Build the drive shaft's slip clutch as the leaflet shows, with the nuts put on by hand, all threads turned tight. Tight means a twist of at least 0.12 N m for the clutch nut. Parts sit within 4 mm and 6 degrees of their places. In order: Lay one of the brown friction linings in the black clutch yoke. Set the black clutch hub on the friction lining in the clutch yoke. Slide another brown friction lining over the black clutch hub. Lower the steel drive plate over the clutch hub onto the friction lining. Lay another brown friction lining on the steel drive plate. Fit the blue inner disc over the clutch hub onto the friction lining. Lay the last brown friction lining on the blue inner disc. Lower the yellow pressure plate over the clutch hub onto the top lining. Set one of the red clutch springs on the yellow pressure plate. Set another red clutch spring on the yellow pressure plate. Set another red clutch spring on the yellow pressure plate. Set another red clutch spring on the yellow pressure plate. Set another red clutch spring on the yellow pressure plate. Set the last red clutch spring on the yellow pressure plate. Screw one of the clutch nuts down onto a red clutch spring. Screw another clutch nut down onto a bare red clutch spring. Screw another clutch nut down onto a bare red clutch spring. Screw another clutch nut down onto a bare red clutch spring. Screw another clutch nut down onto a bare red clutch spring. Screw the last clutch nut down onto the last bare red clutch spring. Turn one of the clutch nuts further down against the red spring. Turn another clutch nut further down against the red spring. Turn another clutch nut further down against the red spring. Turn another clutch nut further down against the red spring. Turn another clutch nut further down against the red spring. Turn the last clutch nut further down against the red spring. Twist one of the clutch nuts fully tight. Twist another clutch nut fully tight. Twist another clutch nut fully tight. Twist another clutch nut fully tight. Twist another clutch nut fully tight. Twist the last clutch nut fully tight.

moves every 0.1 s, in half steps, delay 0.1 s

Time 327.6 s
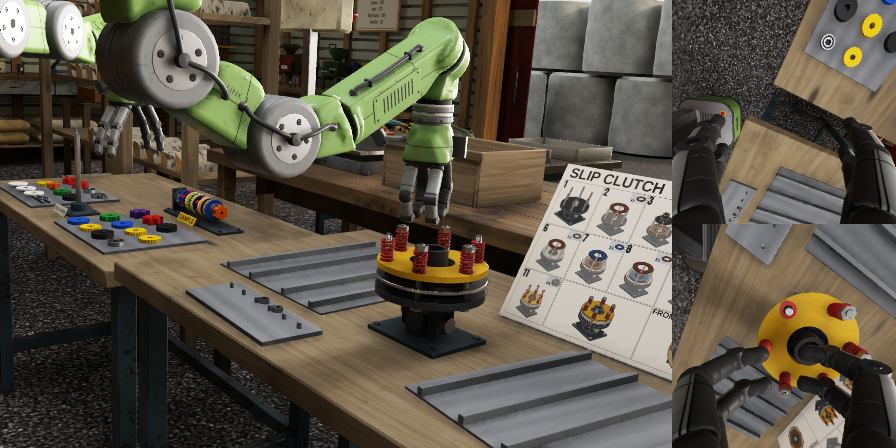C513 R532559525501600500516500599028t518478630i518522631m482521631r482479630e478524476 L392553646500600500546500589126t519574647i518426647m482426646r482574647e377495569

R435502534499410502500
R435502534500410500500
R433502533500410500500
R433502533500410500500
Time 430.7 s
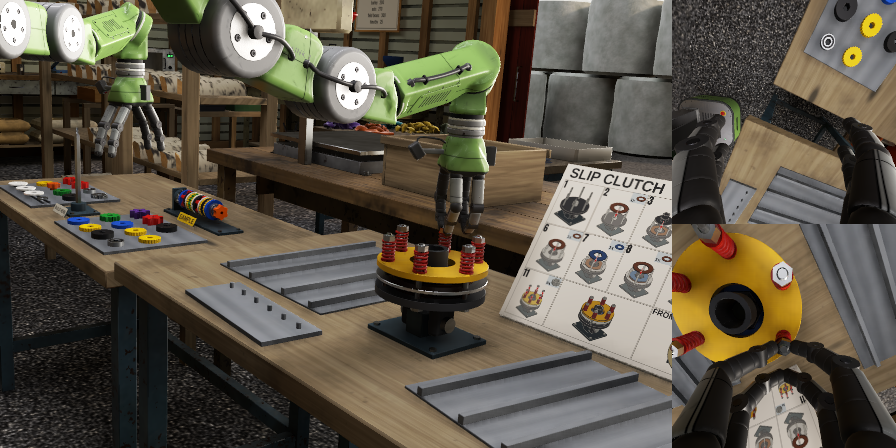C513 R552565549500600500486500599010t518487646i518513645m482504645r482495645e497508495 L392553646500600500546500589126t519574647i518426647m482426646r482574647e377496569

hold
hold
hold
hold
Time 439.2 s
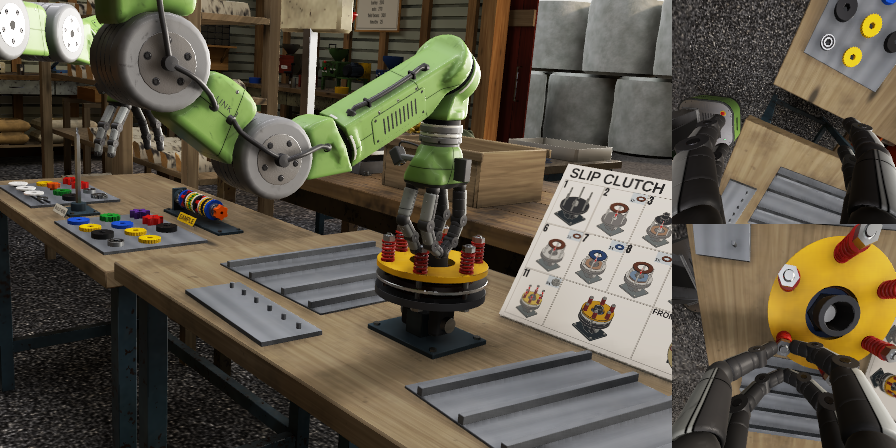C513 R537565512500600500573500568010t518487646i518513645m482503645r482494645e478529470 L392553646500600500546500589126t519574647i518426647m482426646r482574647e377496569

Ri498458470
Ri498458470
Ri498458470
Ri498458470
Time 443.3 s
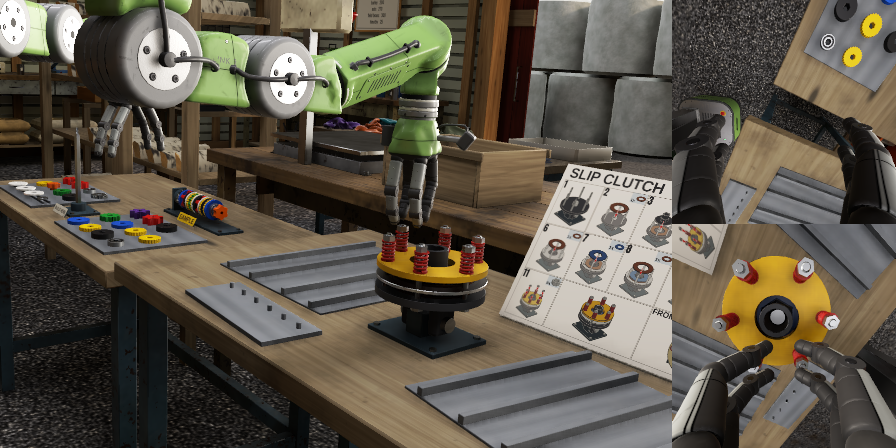C513 R531558534500600499479499402023t518480646i518520647m482520647r482480646e477505479 L392553646500600500546500589126t519574647i518426647m482426646r482574647e377497569

R494500515502414501500
R494498515502414501500
R494498515501414498500
R494498515501414498500
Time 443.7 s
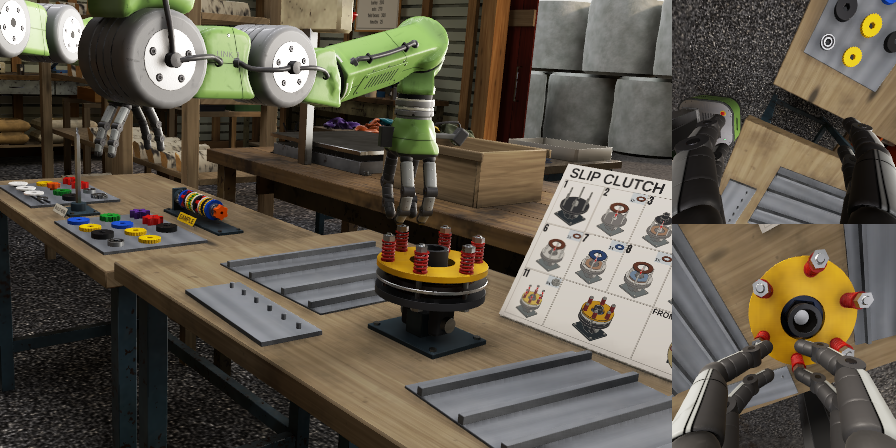C513 R529558538500600500542500409023t518480646i518520647m482520647r482480646e477502481 L392553646500600500546500589126t519574647i518426647m482426646r482574647e377497569

R494500515500414500500
R494506515499420502500
R495524509500444500500
R499542502500472500500
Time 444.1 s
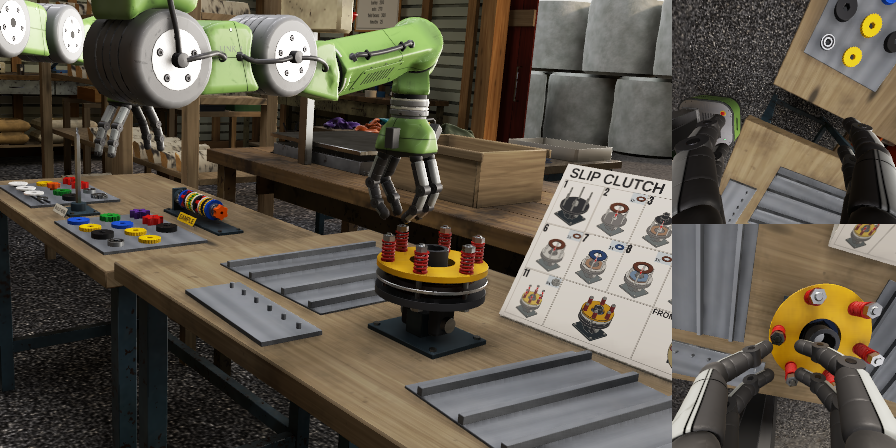C513 R528559542500600499586499449023t518480646i518520647m482520647r482480646e478500483 L392553646500600500546500589126t519574647i518426647m482426646r482574647e377497569

R498532499502490501500
hold
hold
hold
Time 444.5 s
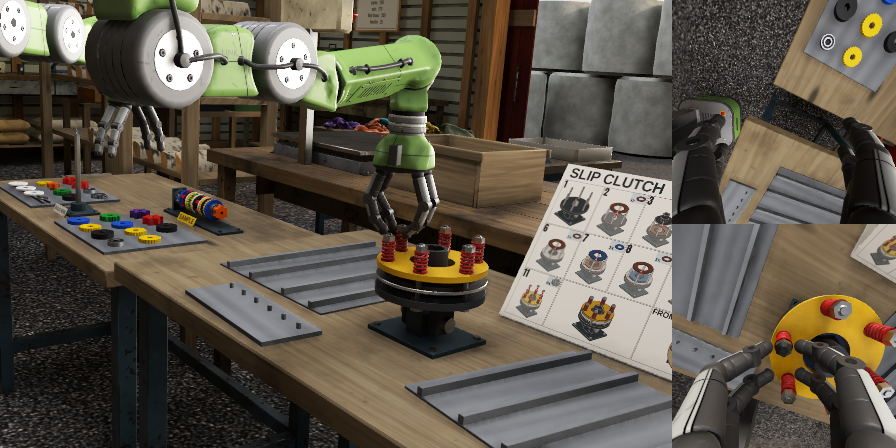C513 R528565542500600500590500456023t518480646i518520647m482520647r482480646e478502483 L392553646500600500546500589126t519574647i518426647m482426646r482574647e377497569

hold
hold
R501502498
hold
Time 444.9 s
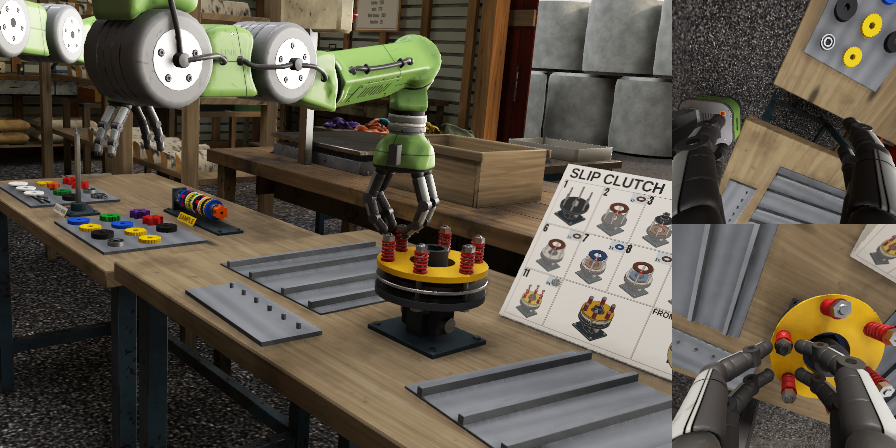C513 R528565542500600500590500456023t518480646i518520647m482520647r482480646e478502483 L392553646500600500546500589126t519574647i518426647m482426646r482574647e377497569

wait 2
Rt500502500i500497500m500497500r500502500
R498496496t500504500i500494500m500495500r500504500
Rt500504500m500495500
Rt500504501i500494500m500495500r500504501
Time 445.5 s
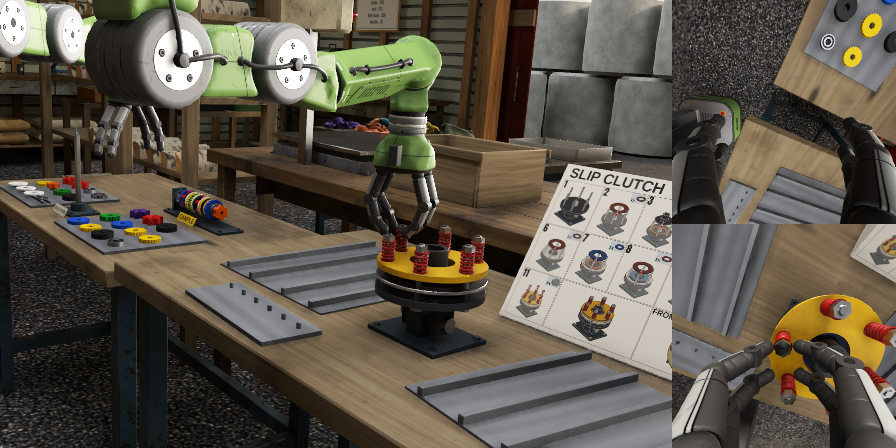C513 R528565542500600500590500456017t519483646i518516647m482517647r482482646e478502483 L392553646500600500546500589126t519574647i518426647m482426646r482574647e377497569

R499498497t500504501i500499500m500495500r500504501
Rt500499500m500495500r500505500
Rt500499499m500495500r500506500
Ri500499499m500495500r500506500
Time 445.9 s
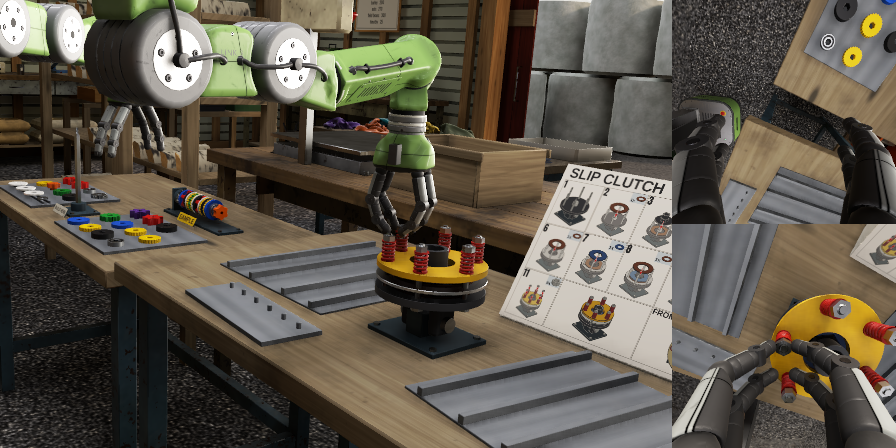C513 R528564542500600500590500456015t519484647i518516648m482512647r482487647e478502483 L392553646500600500546500589126t519574647i518426647m482426646r482574647e377497569

R499500497501510498500m500495500r500506500
R496498500501528498500m500494500r500506500
R491498504500560500500t500507498i500489496m500491496r500509496
R489498507500592500500t500520491i500472486m500475484r500526484
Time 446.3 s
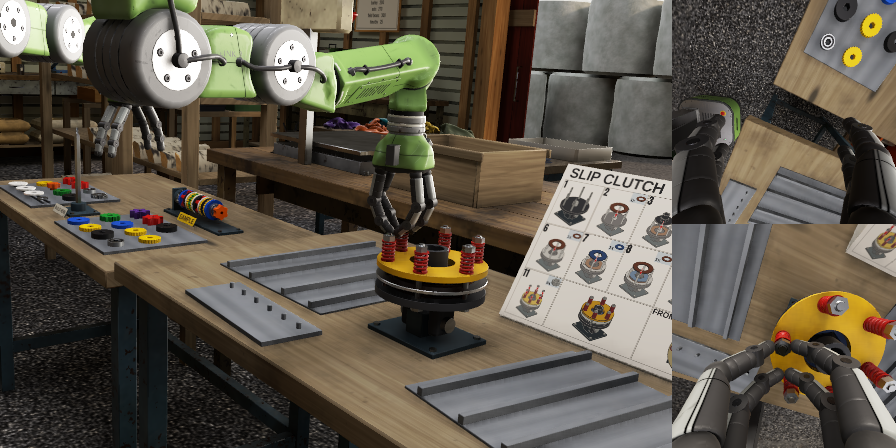C513 R528564542501600500582500443016t518483647i518515647m482507647r482493647e477504483 L392553646500600500546500589126t519574647i518426647m482426646r482574647e377497569

R490500510500606500500t500530483i500458472m500462469r500539469
R492500514502610501500t500532480i500456468m500460466r500541466
R495498513503610499500i500456468m500460467
R499498513501610498500t500530482
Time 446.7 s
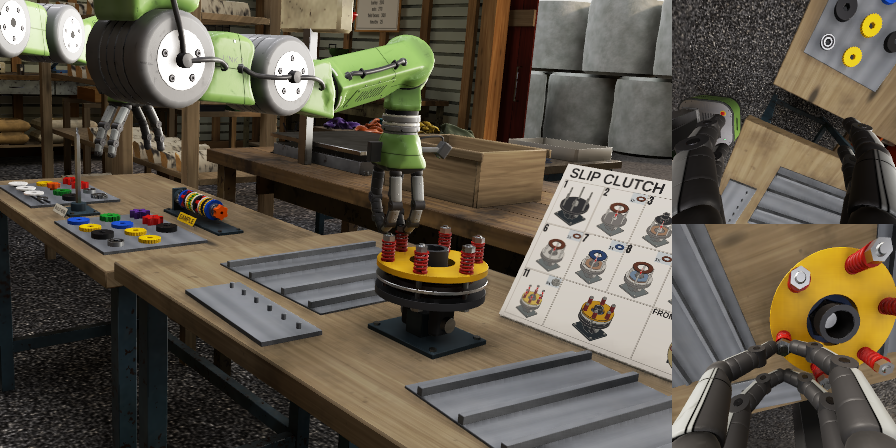C513 R526565545500600500517500401010t518487645i518513646m482504645r482495645e477508485 L392553646500600500546500589126t519574647i518426647m482426646r482574647e377497569

R503498515500610500500m500461468
R505498515500610500500
R509498512503610499500
R511498509503610499500
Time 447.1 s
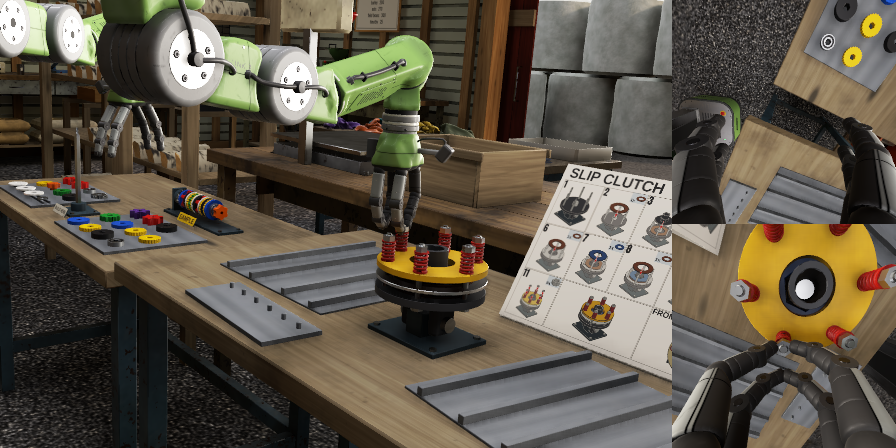C513 R527565548500600499439500421010t518487645i518513646m482504645r482495645e479510488 L392553646500600500546500589126t519574647i518426647m482426646r482574647e377497569

R514496508500610500500
R516498504500608500500
R516498500501608498500
R517496498501610498500
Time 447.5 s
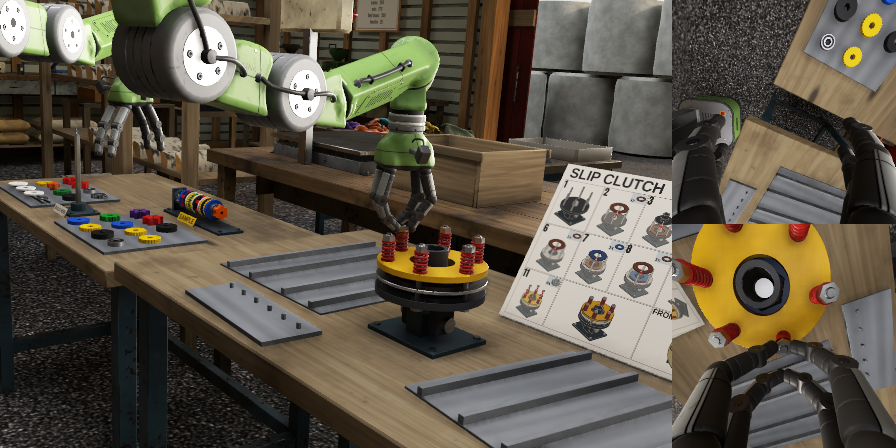C513 R529565550500600500400500490010t519487645i518513646m482504645r482495645e482512490 L392553646500600500546500589126t519574647i518426647m482426646r482574647e377497569

R517496494501610498500
R515498490501610498500
R514498487501610498500
R511498485500610500500
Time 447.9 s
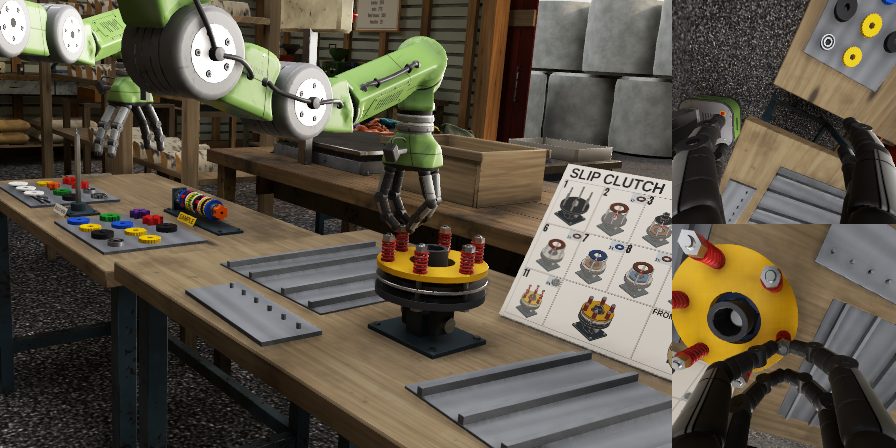C513 R533565549500600500425500567010t519487645i518513646m482504645r482495645e484515490 L392553646500600500546500589126t519574647i518426647m482426646r482574647e377497569

R507498483500608500500
R505498482501610498500
R502498480501610498500
R497498480500610500500
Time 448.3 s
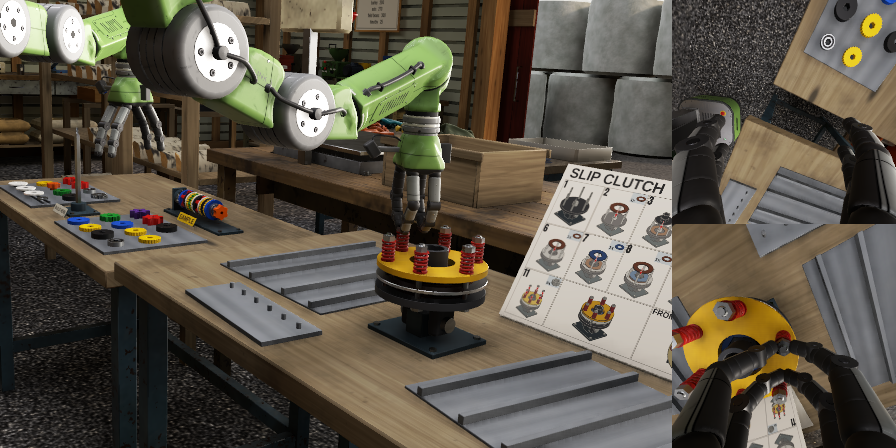C513 R534565546501600500498500600010t519487645i518513646m482504645r482495645e484519489 L392553646500600500546500589126t519574647i518426647m482426646r482574647e377497569

R495498481500610500500
R494498483500604500500
R494498487500582500500
R494498490500556500500
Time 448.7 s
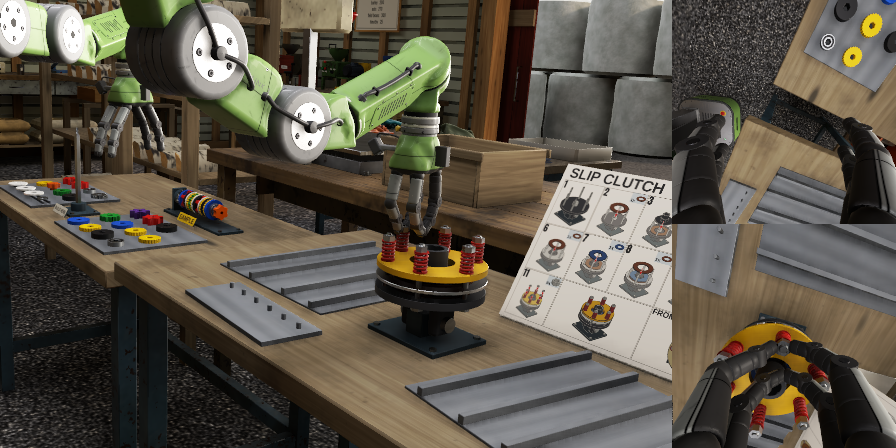C513 R533565543500600500569500573010t519486645i518512646m482504645r482495645e483522487 L392553646500600500546500589126t519574647i518426647m482426646r482574647e377497569

R495498493500542500500
R495498493500536500500
R497498494500522500500
R500498496500508500500
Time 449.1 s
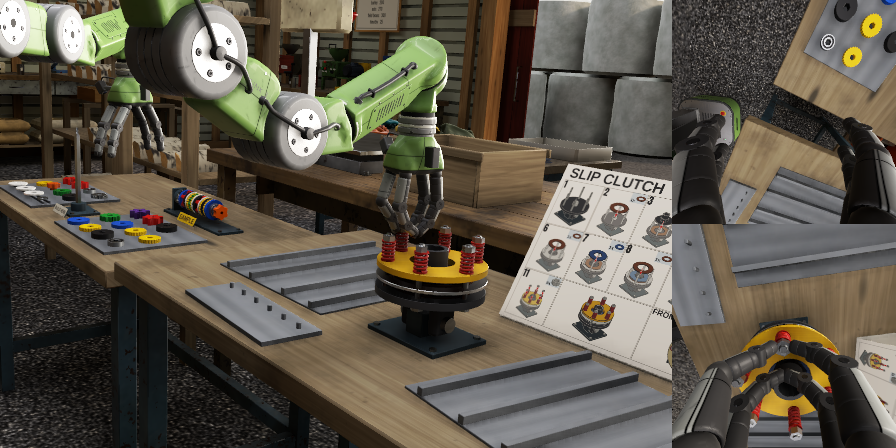C513 R532565542501600500588500548010t519487645i518513646m482504645r482495645e482523486 L392553646500600500546500589126t519574647i518426647m482426646r482574647e377497569

hold
hold
R500498496502498501500t500524488i500464479m500468478r500533478
Rt500509497i500486495m500488494r500512494
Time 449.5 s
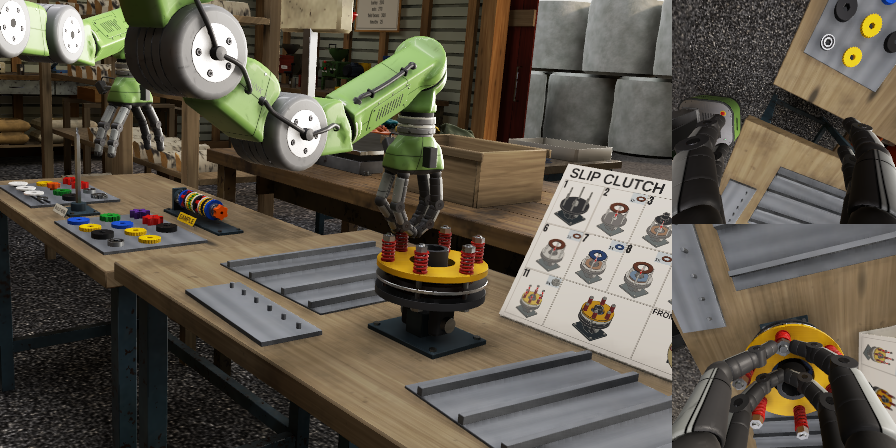C513 R532565542501600500588500547010t519487645i518513646m482504645r482495645e482523486 L392553646500600500546500589126t519574647i518426647m482426646r482574647e377497569

R500498496500496500500t500499500i500500501m500501500r500499500
R500498496500494500500t500499500i500501500
R499498497500492500500t500499499i500501499m500501499r500499499
R501496498500488500500t500498499i500501499m500501499r500499499
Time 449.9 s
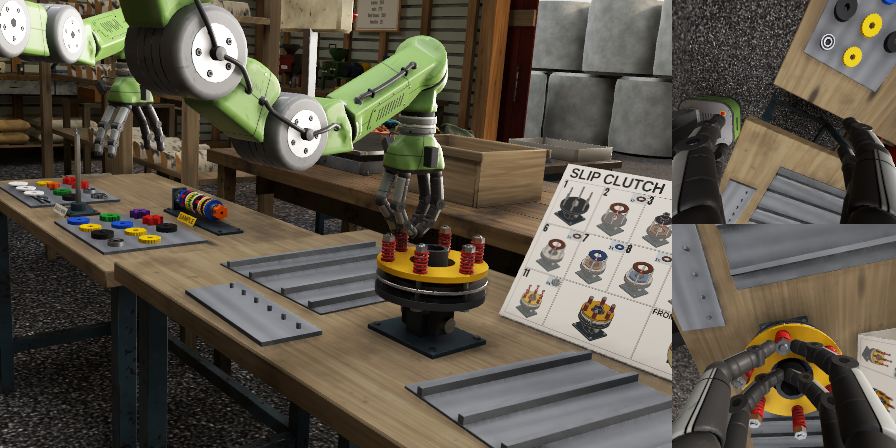C513 R532565542500600500587499550015t519484646i518515647m482507646r482493646e482523486 L392553646500600500546500589126t519574647i518426647m482426646r482574647e377497569

R504492500500466500500t500495500i500504499m500506500r500494500
R506486501500446500500t500494501i500505500m500511501r500489501
R504470500500452500500t500496501i500504500m500511501
R503458495500462500500t500499501r500493501
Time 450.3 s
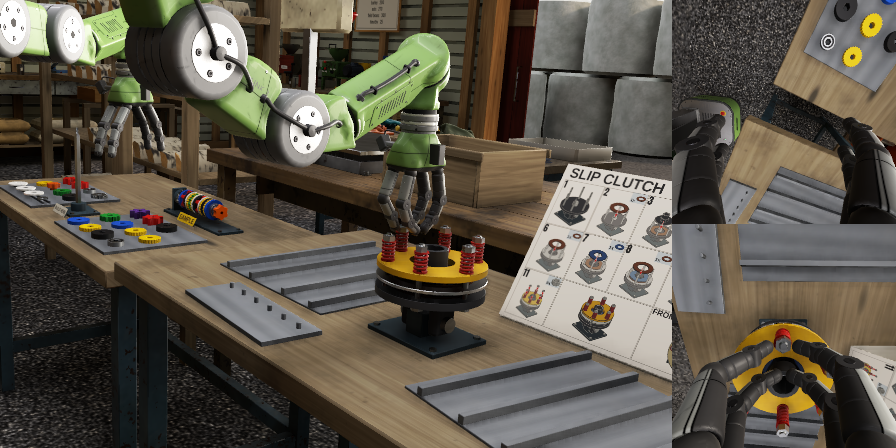C513 R533563542500600500570500572024t519479646i518519646m482513646r482486646e483520487 L392553646500600500546500589126t519574647i518426647m482426646r482574647e377497569

R505470487500448500500t500502500m500504501
R506490481499426502500r500498500
R509498480500414500500
R509500480500412500500m500501500
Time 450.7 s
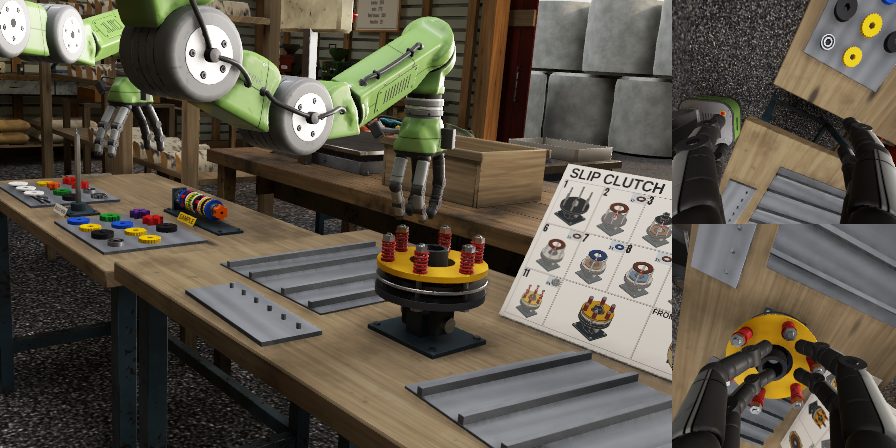C513 R535558540500600500531500595024t519480646i518520646m482519647r482481647e484517485 L392553646500600500546500589126t519574647i518426647m482426646r482574647e377497569

R510498478498414499500
R510498478498414499500
R509498480500414500500
R507498479500414500500
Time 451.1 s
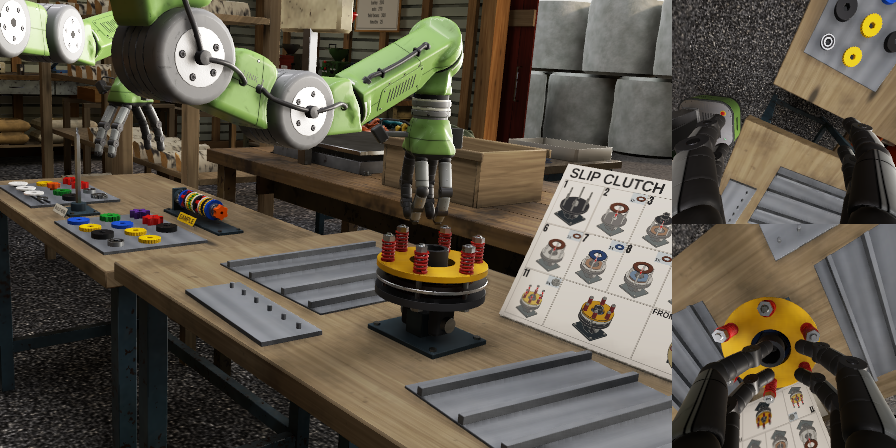C513 R537558536501600500467500595024t519481646i518520646m482520646r482480647e484515483 L392553646500600500546500589126t519574647i518426647m482426646r482574647e377497569

R507500479500414500500
R509500480498412499500
R509498480498412499500
R509498480500414500500
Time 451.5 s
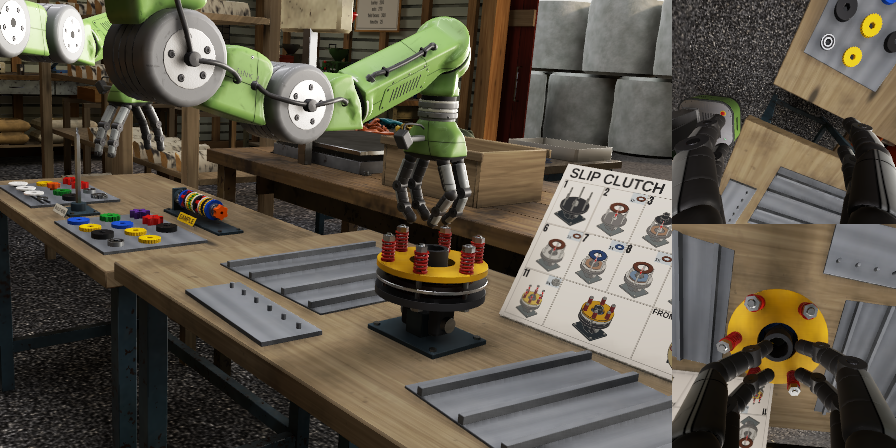C513 R539558532501600500417500555024t519481646i518520646m482520646r482480647e483513481 L392553646500600500546500589126t519574647i518426647m482426646r482574647e377497569

R509500480500414500500
R509500480500414500500
R509498480500414500500
R507498479498414499500
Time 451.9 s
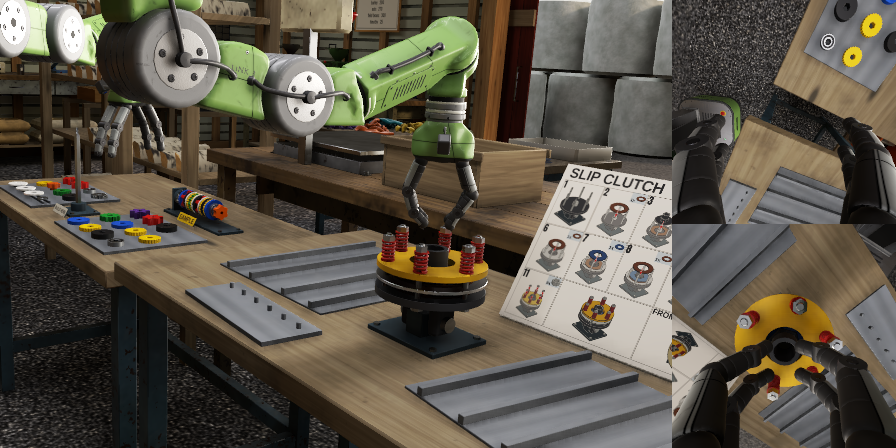C513 R541558528500600501400500494024t519481646i518520646m482520646r482480647e483510478 L392553646500600500546500589126t519574647i518426647m482426646r482574647e377497569

R509498480498412499500
R509498480500412500500
R509498480500414500500
R510498478500414500500
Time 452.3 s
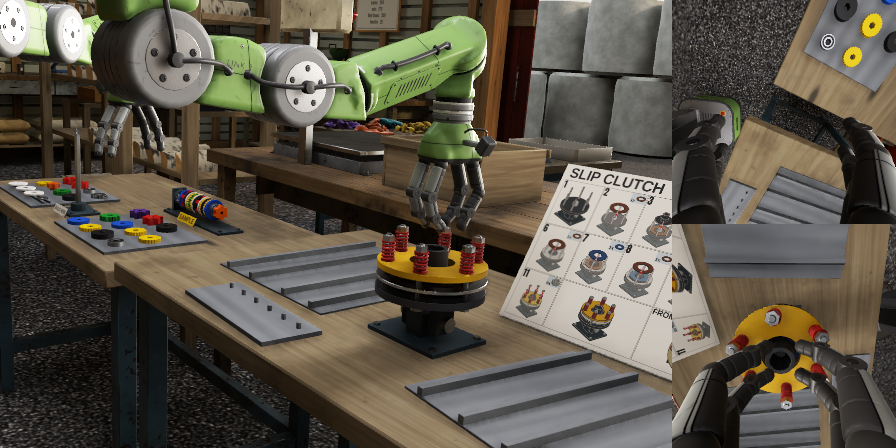C513 R544558524500600500425500434024t519481646i518520646m482520646r482480647e484508476 L392553646500600500546500589126t519574647i518426647m482426646r482574647e377497569

R507498479500414500500
R507500479500412500500
R509500480500414500500
R509498480498414499500
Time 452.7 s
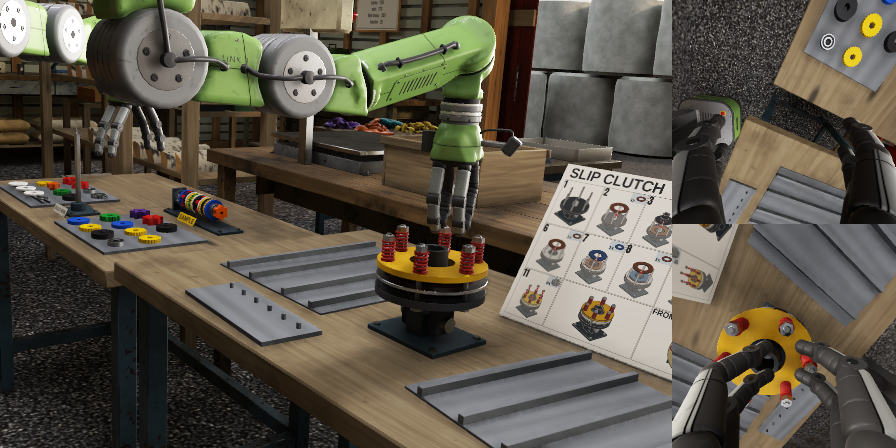C513 R546558520500600500480500402024t519481646i518520646m482520646r482480647e484505474 L392553646500600500546500589126t519574647i518426647m482426646r482574647e377497569

R509498480498414499500
R509498480500414500500
R507500479500414500500
R506506481500418500500
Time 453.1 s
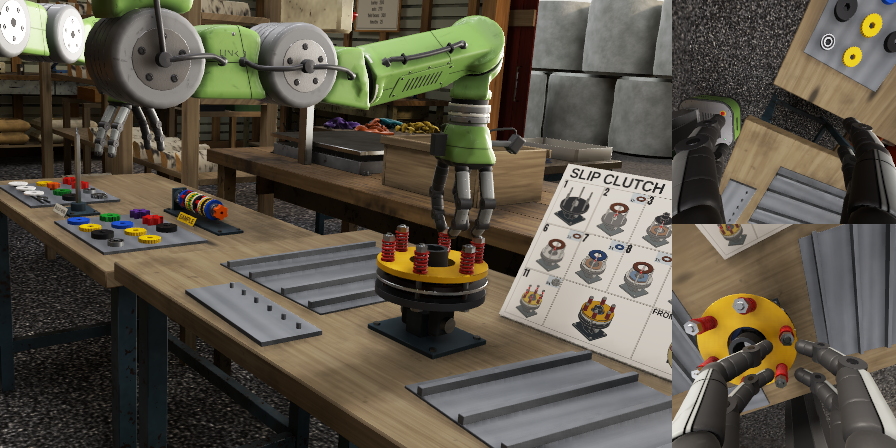C513 R548558516500600500543500410024t519481646i518520646m482520646r482480647e484502473 L392553646500600500546500589126t519574647i518426647m482426646r482574647e377497569

R505526487500442500500
R502542492500470500500
R500530496500488500500
R499510497
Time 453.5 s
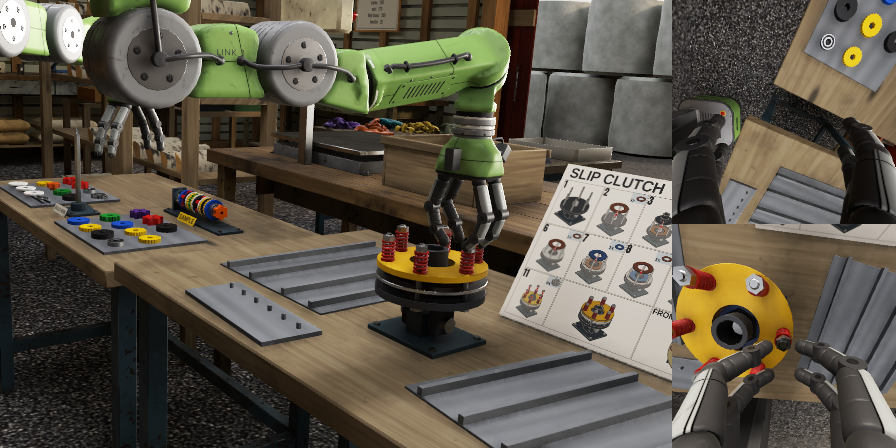C513 R549564514500600500573500432024t519481646i518520646m482520646r482480646e484503472 L392553646500600500546500589126t519574647i518426647m482426646r482574647e377497569

hold
R499498497
hold
hold
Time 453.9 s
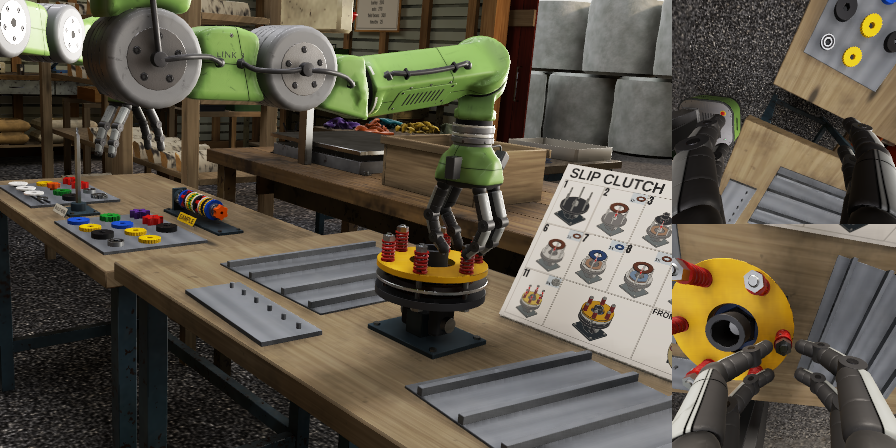C513 R549564514500600500573500432024t519481646i518520646m482520646r482480646e484503472 L392553646500600500546500589126t519574647i518426647m482426646r482574647e377497569

R498500499500502500500t500502500i500498500m500497500r500503500
Rt500504500i500496500m500495500r500505500
hold
Rt500504500i500496500m500495500r500505500
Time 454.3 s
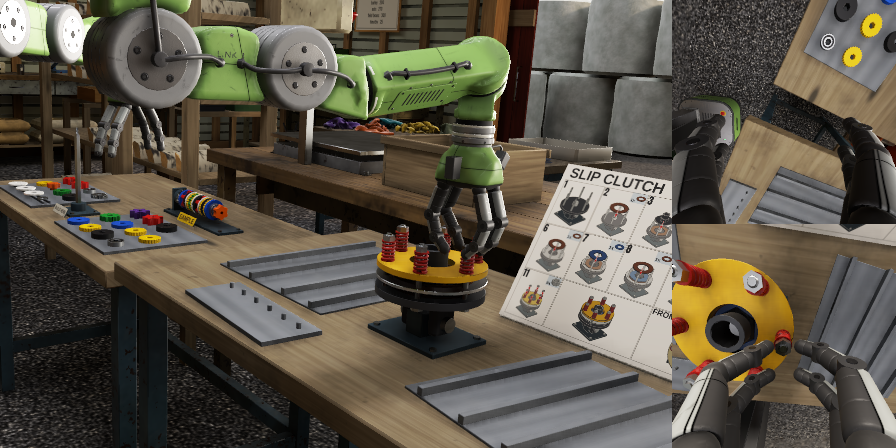C513 R549565514500600500573500431019t519483646i518518646m482517647r482483647e484503472 L392553646500600500546500589126t519574647i518426647m482426646r482574647e377497569

R498498496t500504500i500496500m500495500r500505500
Rt500499500i500496500m500495500r500505500
Ri500501500m500495500r500505500
R499500497502502501500i500501500m500495500r500505500
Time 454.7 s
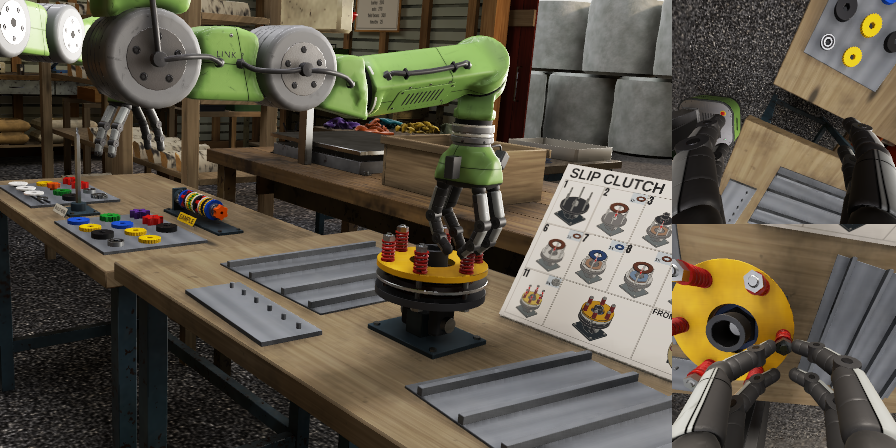C513 R549564514500600500573500431015t519484647i518515647m482512647r482489647e484503472 L392553646500600500546500589126t519574647i518426647m482426646r482574647e377497569

R498500499502512501500m500495500r500505500
R496498502500528500500m500495500r500505500
R493498508500560500500t500507498i500490497m500491496r500509496
R491498511500590500500t500520491i500472486m500474484r500526484
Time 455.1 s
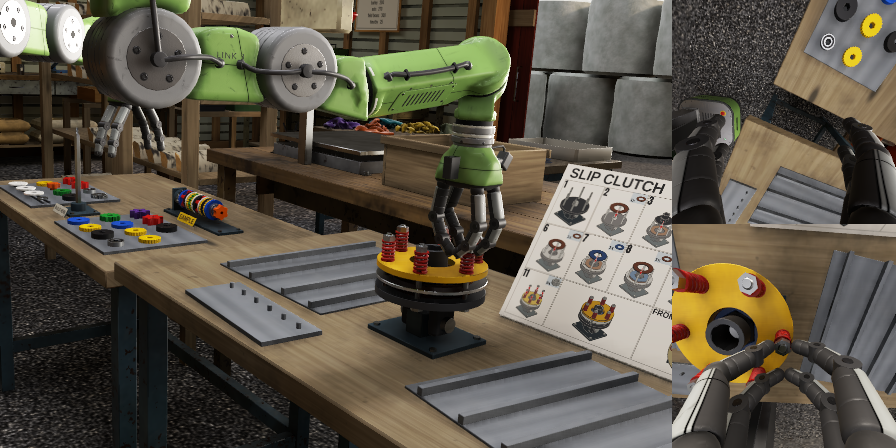C513 R549564515500600500561500421017t519483646i518516647m482507647r482493647e484505472 L392553646500600500546500589126t519574647i518426647m482426646r482574647e377497569

R493500512500604500500t500530483i500458472m500461469r500539469
R497498514500608500500t500532481i500456469m500459466r500541466
R499498513500608500500
R504498514500608500500m500460468
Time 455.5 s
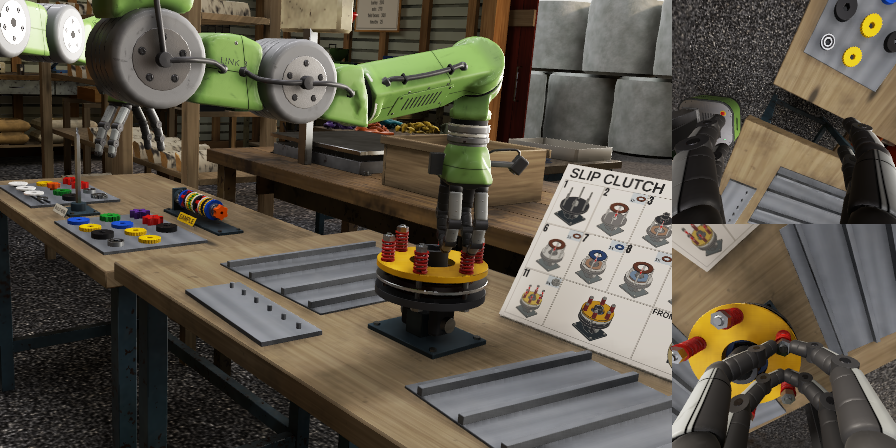C513 R548565518500600500488500401010t519487645i518513645m482505645r482496645e485508474 L392553646500600500546500589126t519574647i518426647m482426646r482574647e377497569

R506498513500608500500
R509498512501608498500
R511498509501610498500
R513498505500608500500
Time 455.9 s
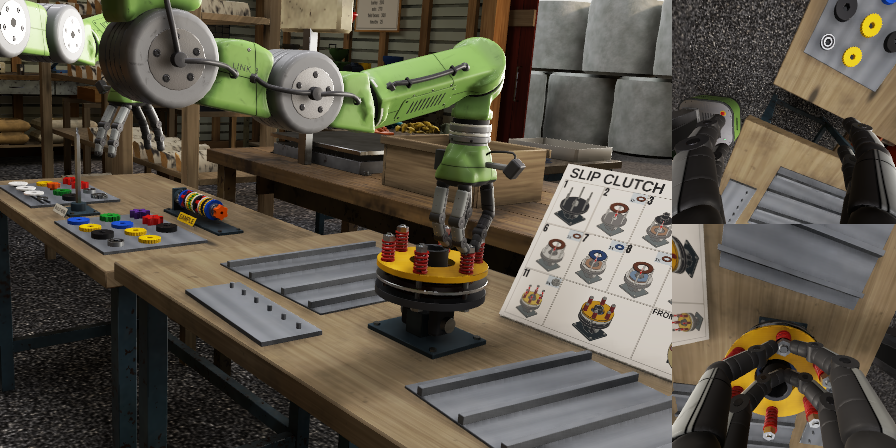C513 R550565521500600500420500441010t519487645i518513645m482505645r482496645e487511476 L392553646500600500546500589126t519574647i518426647m482426646r482574647e377497569

R515498502500608500500
R514498499500608500500
R516498496500608500500
R516498493500608500500
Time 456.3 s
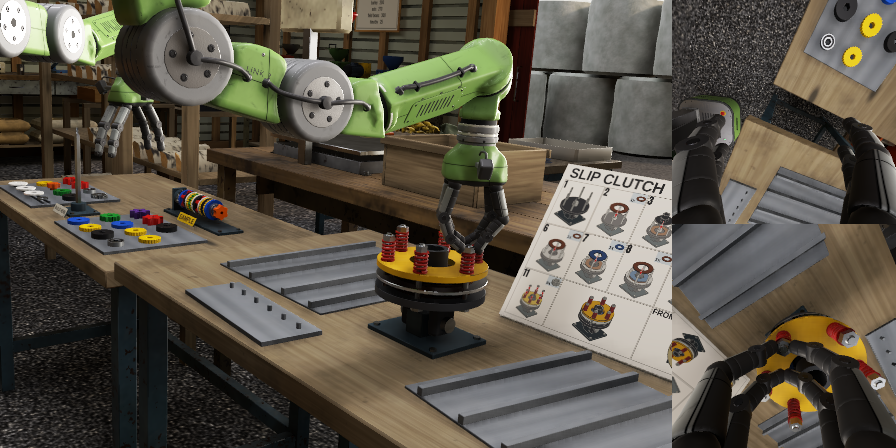C513 R553565522500600500402500518010t519487645i518513645m482505645r482496645e491513478 L392553646500600500546500589126t519574647i518426647m482426646r482574647e377497569

R513498489501608498500
R511498488501608498500
R509498484500608500500
R505498482500608500500
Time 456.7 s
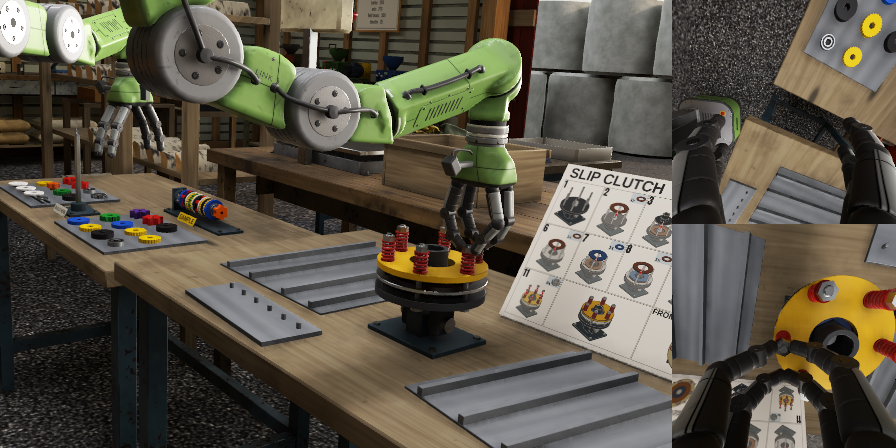C513 R556565520500600500445500584010t519487645i518513645m482505645r482496645e492516477 L392553646500600500546500589126t519574647i518426647m482426646r482574647e377497569

R503498483500608500500
R499498481500608500500
R496498482500608500500
R494498483500604500500
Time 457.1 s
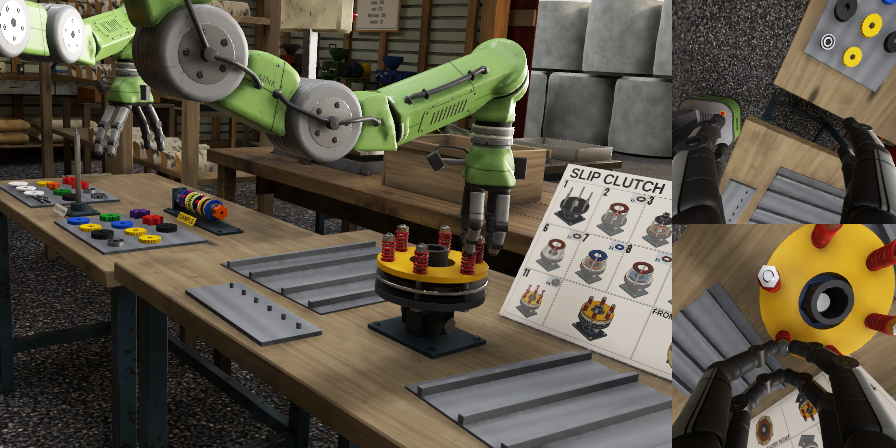C513 R556565517500600500523499597010t519487645i518513645m482505645r482496645e492520476 L392553646500600500546500589126t519574647i518426647m482426646r482574647e377497569

R494498487500580500500
R494498490500554500500
R495498493499542502500
R495498493499538502500
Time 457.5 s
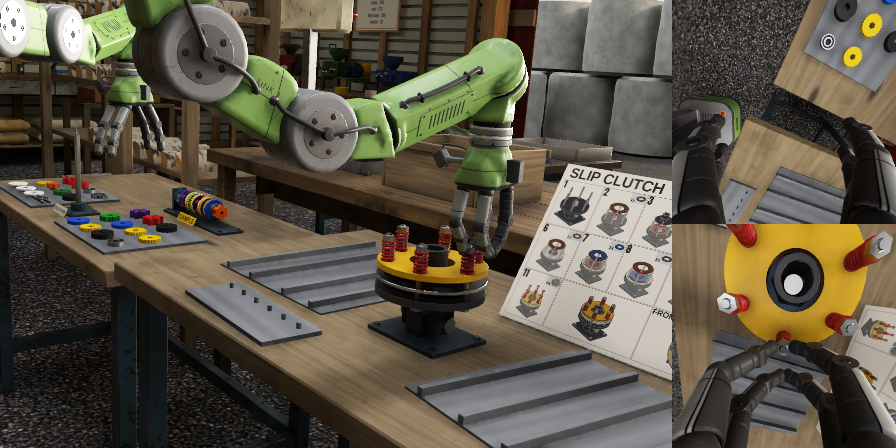C513 R555565514500600500570500572010t519487645i518513645m482505645r482496645e491522475 L392553646500600500546500589126t519574647i518426647m482426646r482574647e377497569

R497498494500524500500
hold
hold
Rt500524488i500466480m500468478r500532478
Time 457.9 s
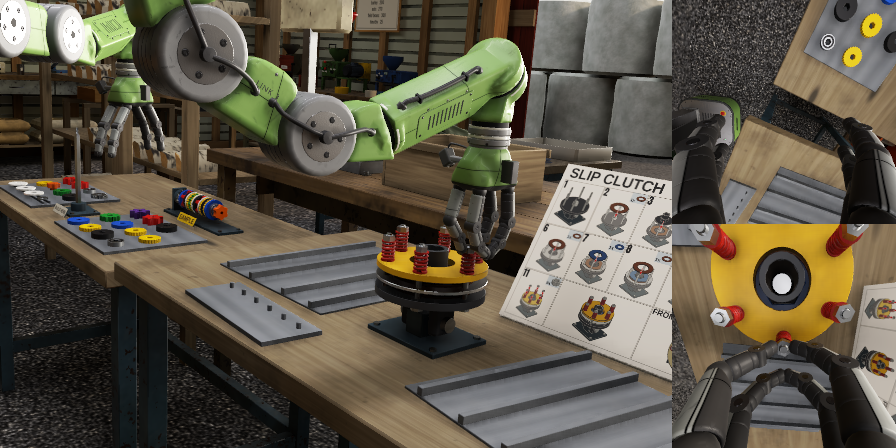C513 R555565514500600500579500561010t519487645i518513645m482505645r482496645e491522475 L392553646500600500546500589126t519574647i518426647m482426646r482574647e377497569

R499498497500496500500t500508497i500487495m500488494r500512494
Rt500499500i500500501m500501500r500499500
R499498497500494500500t500499500i500501500
R501498498500492500500t500499500i500501500m500501500r500499500
